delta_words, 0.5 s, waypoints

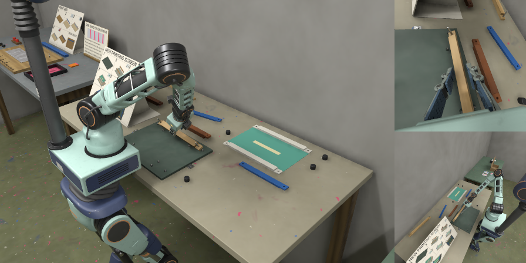R -118 822 1369, -15 75 65, 72 -37 59, 34. Base. Camera 879, -2 52 85, 100 4 0

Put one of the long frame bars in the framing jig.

R down 12 away 2 tipaway 0
